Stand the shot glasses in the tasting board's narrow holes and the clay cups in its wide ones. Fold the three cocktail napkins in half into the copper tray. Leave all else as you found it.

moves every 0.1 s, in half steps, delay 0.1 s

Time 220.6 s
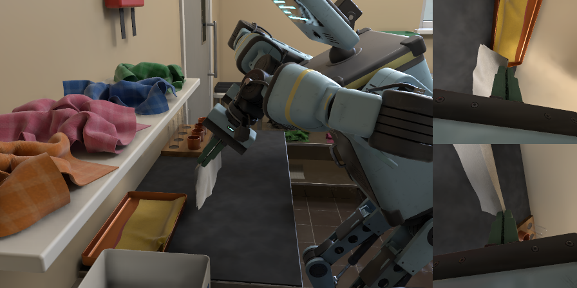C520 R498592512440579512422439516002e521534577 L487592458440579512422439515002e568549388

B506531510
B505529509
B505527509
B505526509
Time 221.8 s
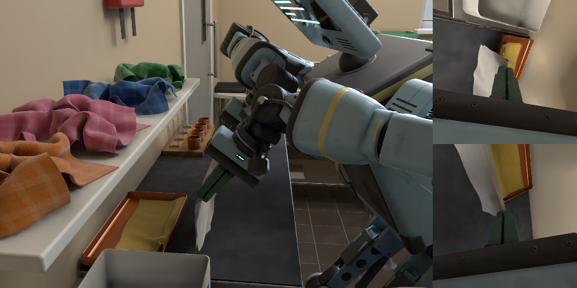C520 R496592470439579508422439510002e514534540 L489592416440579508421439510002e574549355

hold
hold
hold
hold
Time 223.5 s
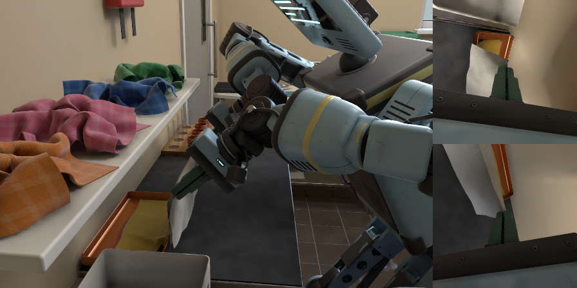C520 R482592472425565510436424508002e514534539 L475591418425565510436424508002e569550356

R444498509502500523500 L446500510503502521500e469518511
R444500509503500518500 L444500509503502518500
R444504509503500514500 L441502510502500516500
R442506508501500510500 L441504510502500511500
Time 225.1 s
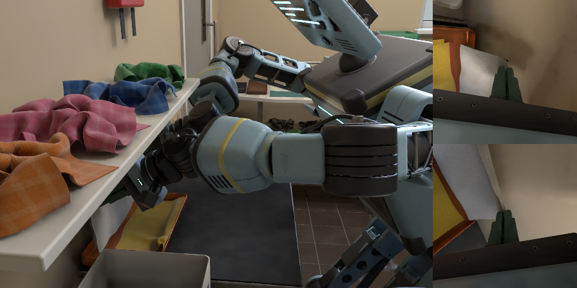C520 R443599478414549512451413507002e509544541 L436598424414550511450413507002e543555372

hold
R500500500499500497500
R500500500
R500500500500500500500
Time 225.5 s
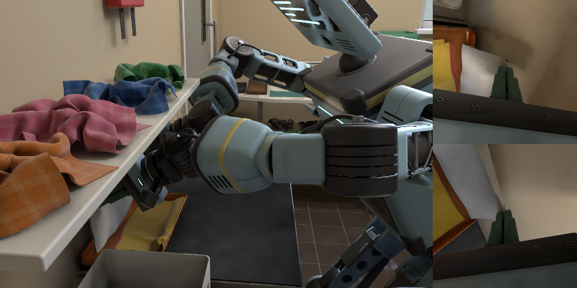C520 R443599478414550512450414507002e509544541 L436598424414550511450413507002e543555372

hold
hold
hold
hold
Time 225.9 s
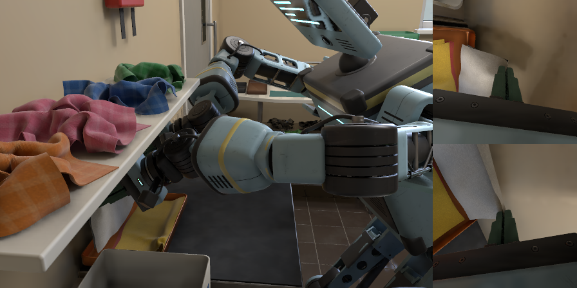C520 R443599478414550512450413507002e509544541 L436598424414550511450413507002e543555372

hold
hold
R498500499 L498502499
L498502499500502500500
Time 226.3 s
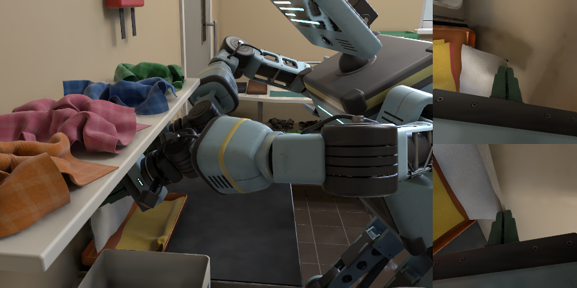C520 R443599478414550512450413507002e509544541 L436598424414550511450413507002e543555372

R497504498 L496506500
R493508496499498497500 L492508497501500498500
R492512497 L492512497499500497500
R494514498499500497500 L495512497499500497500
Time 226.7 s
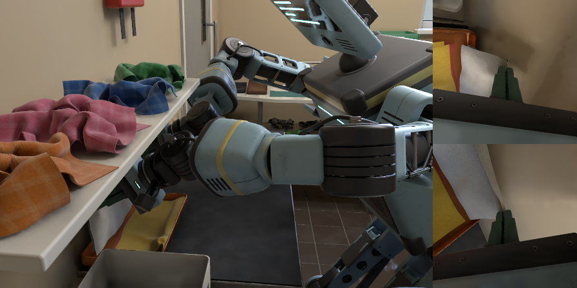C520 R442600478415551511449414507002e509545541 L435599424415551512450414507002e543555372

R502514497499500497500 L502512497500500496500
R509512497500500496500 L509512497499500494500
R516506498500500496500 L516508498
R518504497499500497500 L518504497499500497500
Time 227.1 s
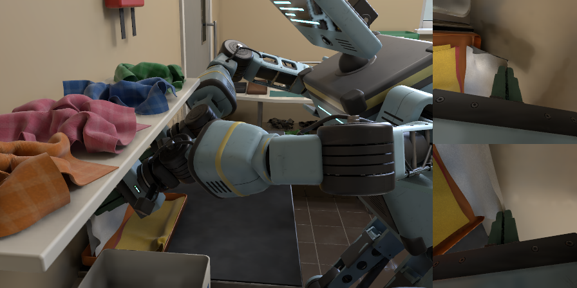C520 R443603477416553511447416507002e509546540 L436602423416554512447416508002e542555372

R518504497499500497500 L518502497499500497500
R517504499499500497500 L518504497499500497500
R517504499499500497500 L516504498499500497500
R516504498499500497500 L516504498500500496500
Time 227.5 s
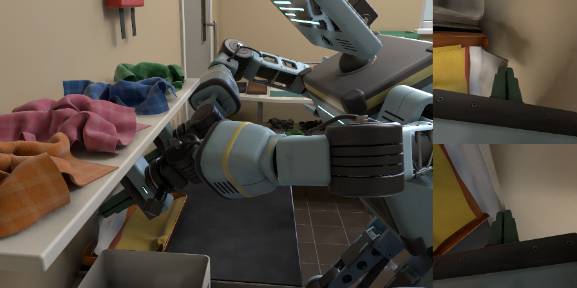C520 R447603477417555511445417507002e509546541 L440603422418555512445417508002e544554370

R513504499499500497500 L514504497
R510504499499500497500 L513504499499500497500
R507502500 L507502500
R506502499 L504500500
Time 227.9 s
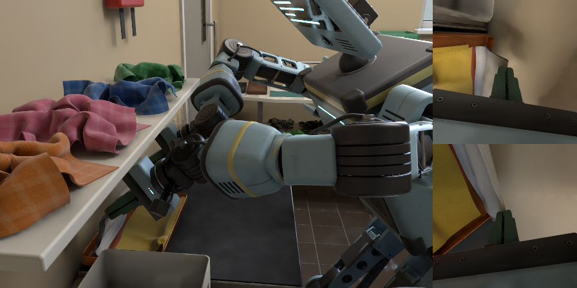C520 R450604476418557510444418508002e509546541 L442603422419557511443418508002e546554369

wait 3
L500500500
hold
hold
R497498501 L498498499
R494494501500502500500 L496496500501498503500e498508499
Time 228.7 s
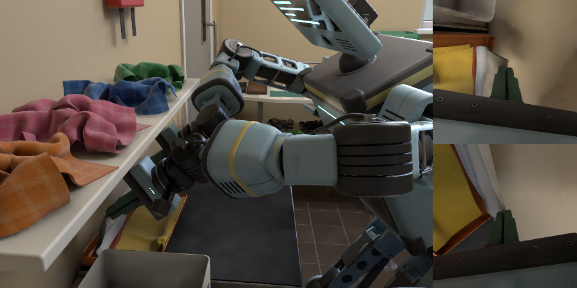C520 R450604476419557510443418508002e509546541 L443603422419557511443418508002e546554369

R492490502501502503500 L492492502e497506501
R490488501502500504500 L490490501501500503500e496504502
R484484502501500506500 L483484501501500506500e495502504
R479480503501500506500 L477482502500500507500
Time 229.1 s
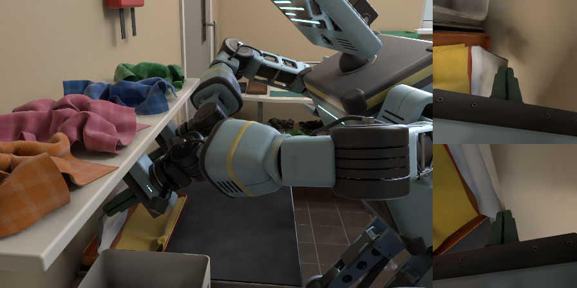C520 R448602476418555512445417507002e509545540 L441601422418555511445417507002e546555369

R476486504501500506500 L475484505
R473488504 L473486504500500504500
R476492504501500503500 L477492502
R482494503 L482496503501500503500
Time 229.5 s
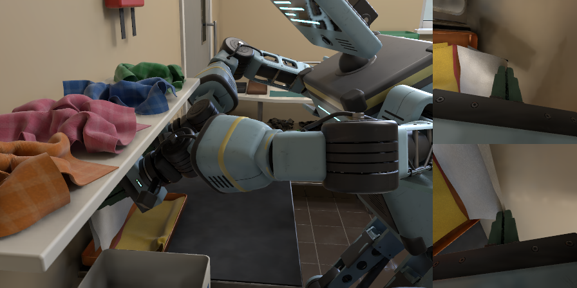C520 R443599477416553512448415507002e509545540 L435598423416552511448415507002e543554372

R489498502499500502500 L487496501
R493498500 L493498503
L497498501
R500500500
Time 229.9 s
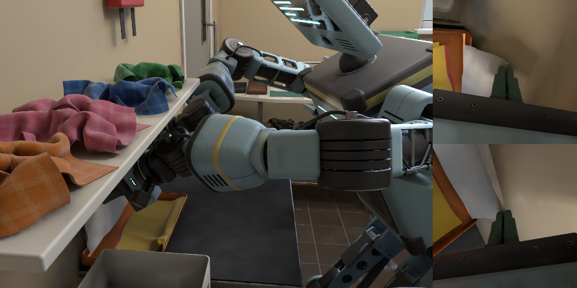C520 R440598478415552512449414507002e509545540 L433597424415552511449414507002e542554373

hold
hold
hold
hold
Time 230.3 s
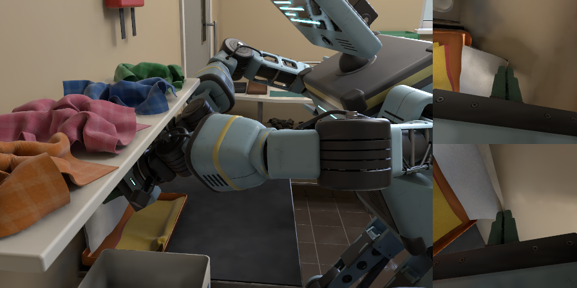C520 R440598478415552512449415507002e509545540 L433597423415552511449414507002e542554373

hold
hold
hold
hold
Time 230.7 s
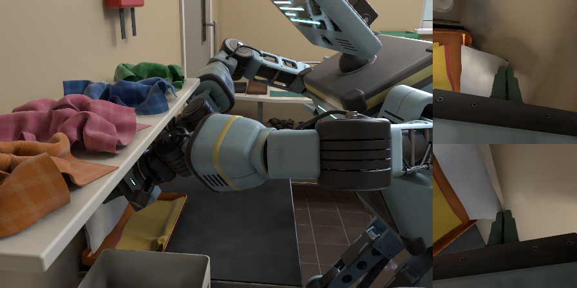C520 R440598478415552512449415507002e509545540 L433597423415552511449414507002e542554373

hold
hold
hold
R518510497501500498500 L518508497501500498500
R536518492500500496500 L537518495500500496500
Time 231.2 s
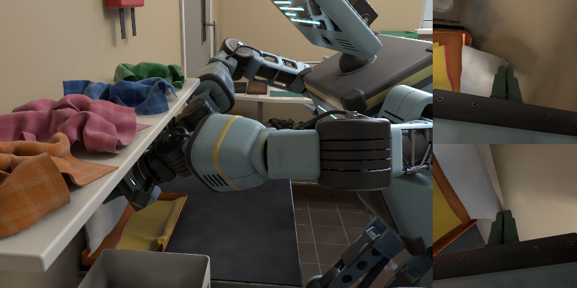C520 R440598478415552512449415507002e509545540 L433597423415552511449414507002e542554373

R547522490500500493500 L548524493500500493500
R546524491498500492500 L548524493499500490500
R534520496500500493500e501498498 L534520496498502492500
R520514499499500494500e502494497 L520514499499502494500
